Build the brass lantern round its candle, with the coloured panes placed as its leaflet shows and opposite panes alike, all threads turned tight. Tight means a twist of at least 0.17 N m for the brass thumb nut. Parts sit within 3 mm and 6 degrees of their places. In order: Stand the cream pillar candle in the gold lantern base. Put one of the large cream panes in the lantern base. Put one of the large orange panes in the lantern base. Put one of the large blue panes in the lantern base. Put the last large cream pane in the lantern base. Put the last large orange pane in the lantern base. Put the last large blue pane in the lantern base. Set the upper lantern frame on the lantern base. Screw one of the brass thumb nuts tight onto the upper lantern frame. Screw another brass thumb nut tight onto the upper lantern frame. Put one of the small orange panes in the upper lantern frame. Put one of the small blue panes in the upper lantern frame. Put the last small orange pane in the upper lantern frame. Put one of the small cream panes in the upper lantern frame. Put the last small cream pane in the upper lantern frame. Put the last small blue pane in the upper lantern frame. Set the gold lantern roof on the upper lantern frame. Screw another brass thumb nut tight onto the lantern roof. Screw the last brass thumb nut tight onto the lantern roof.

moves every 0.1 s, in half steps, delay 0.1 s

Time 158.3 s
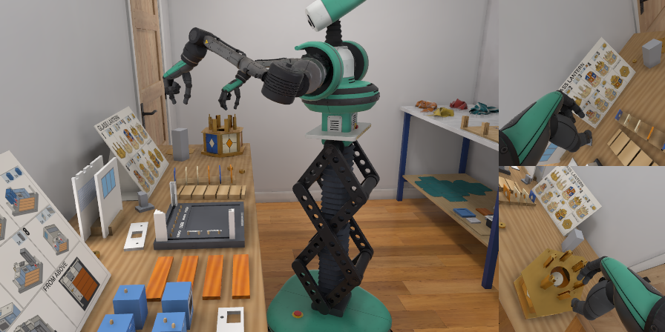C517 R478578736495600503410497456036t515522624i523573625m506573625r490540566l478539559e585526759 L445547583500600500595500468015t515474624i515432625m507457574r490460566l479461560e528529523

R509446452500490500500
R514456418500482497500
R517478393500476497500
R520500380500472497500e474494491
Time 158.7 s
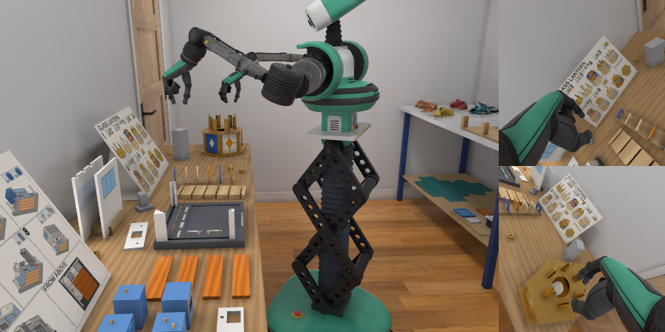C517 R480568726495600503414497449036t515522624i523573625m506573625r490540566l478539559e584523759 L445547582500600500595500469015t515474624i515432625m507457574r490460566l479461560e527530523

R519518377498472499500e465494486
R518530379497474498500
R520538383498474496500
R520540383500474497500
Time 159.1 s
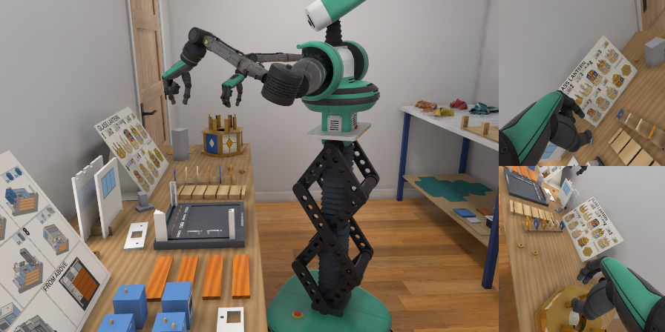C517 R484571700496600501426498433036t515522624i523573625m506573625r490540566l478539559e577522756 L445547582500600500595500469015t515474624i515432625m507457574r490460566l479461560e527530523

R521542381498474499500
R519542382498474499500e442512464
R517544383500474497500e438512459
R515548386498474499500e435518449
